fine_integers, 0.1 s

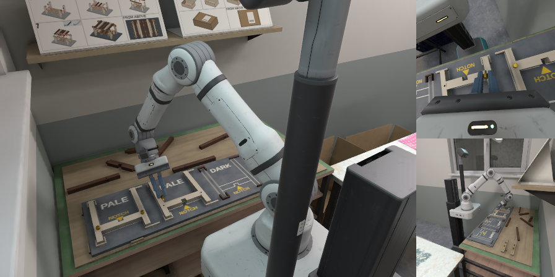R 421 208 82, -61 0 -79, 22 96 -17, 11. Base. Camera -311 446 751, 74 -43 -51, -51 -86 -1
42103,20819,8151,-3514,-24672,1187,1056,0,0,0

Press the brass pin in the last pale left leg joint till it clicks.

41890,20916,8214,-4655,-25920,1934,0,2,0,2
